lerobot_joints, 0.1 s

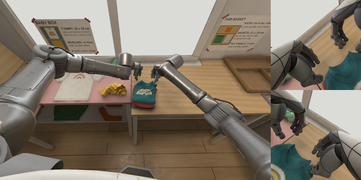R joints 46 19 -44 76 39 -63 34, 739 -33 972, -15 17 -97, 94 33 -9, 30, tips 15 27 134, 25 73 136, 6 74 135, -12 74 131. L joints 69 38 -94 84 42 -40 82, 743 86 971, -7 -13 -99, -99 15 5, 30, tips 15 -27 135, 24 -74 135, 7 -74 135, -12 -74 131. Torso joints 903. Base. Head 9 52. Camera 133 12 1595, 61 9 -79, 15 -99 0
{"right_j1.pos": 46.3, "right_j2.pos": 19.0, "right_j3.pos": -43.7, "right_j4.pos": 75.9, "right_j5.pos": 38.6, "right_j6.pos": -63.1, "right_j7.pos": 33.8, "right_grip.pos": 29, "right_thumb_x.pos": 14.7, "right_thumb_y.pos": 27.2, "right_thumb_z.pos": 133.8, "right_index_x.pos": 24.8, "right_index_y.pos": 73.5, "right_index_z.pos": 135.6, "right_middle_x.pos": 6.1, "right_middle_y.pos": 73.5, "right_middle_z.pos": 135.1, "right_ring_x.pos": -11.6, "right_ring_y.pos": 73.9, "right_ring_z.pos": 131.1, "left_j1.pos": 69.2, "left_j2.pos": 38.4, "left_j3.pos": -94.4, "left_j4.pos": 84.1, "left_j5.pos": 42.0, "left_j6.pos": -40.0, "left_j7.pos": 81.7, "left_grip.pos": 29, "left_thumb_x.pos": 14.7, "left_thumb_y.pos": -27.3, "left_thumb_z.pos": 134.5, "left_index_x.pos": 24.5, "left_index_y.pos": -73.9, "left_index_z.pos": 135.0, "left_middle_x.pos": 6.5, "left_middle_y.pos": -73.6, "left_middle_z.pos": 135.3, "left_ring_x.pos": -11.6, "left_ring_y.pos": -74.2, "left_ring_z.pos": 131.3, "t1.pos": 902.9, "forward.pos": 0.0, "left.pos": 0.0, "turn_left.pos": 0.0, "pan.pos": 8.6, "tilt.pos": 51.6}

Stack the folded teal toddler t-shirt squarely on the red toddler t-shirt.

{"right_j1.pos": 47.0, "right_j2.pos": 20.1, "right_j3.pos": -44.1, "right_j4.pos": 77.6, "right_j5.pos": 39.5, "right_j6.pos": -64.2, "right_j7.pos": 34.8, "right_grip.pos": 29, "right_thumb_x.pos": 14.6, "right_thumb_y.pos": 26.5, "right_thumb_z.pos": 133.8, "right_index_x.pos": 24.8, "right_index_y.pos": 73.4, "right_index_z.pos": 135.6, "right_middle_x.pos": 6.5, "right_middle_y.pos": 74.4, "right_middle_z.pos": 134.6, "right_ring_x.pos": -11.5, "right_ring_y.pos": 74.7, "right_ring_z.pos": 131.3, "left_j1.pos": 70.1, "left_j2.pos": 39.4, "left_j3.pos": -94.2, "left_j4.pos": 85.6, "left_j5.pos": 42.9, "left_j6.pos": -40.8, "left_j7.pos": 81.5, "left_grip.pos": 29, "left_thumb_x.pos": 14.5, "left_thumb_y.pos": -27.4, "left_thumb_z.pos": 134.5, "left_index_x.pos": 24.1, "left_index_y.pos": -74.6, "left_index_z.pos": 135.5, "left_middle_x.pos": 6.5, "left_middle_y.pos": -73.7, "left_middle_z.pos": 135.2, "left_ring_x.pos": -11.5, "left_ring_y.pos": -74.3, "left_ring_z.pos": 131.3, "t1.pos": 902.5, "forward.pos": 0.0, "left.pos": 0.1, "turn_left.pos": 0.0, "pan.pos": 8.6, "tilt.pos": 51.6}
